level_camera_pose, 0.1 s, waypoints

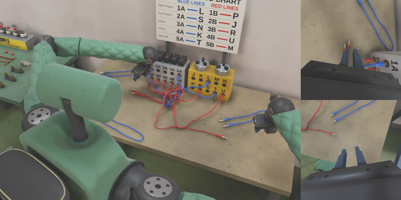R 425 896 856, -1 91 43, 100 0 3, 27. L -108 964 1332, -37 87 31, 63 -1 78, 13. Base. Camera 1076, -2 65 76, 100 3 0
R606724464499591543600500503027 L473741583463587531563499578013 B500500500

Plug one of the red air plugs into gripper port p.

L472754584462587530561499579013 B500500501
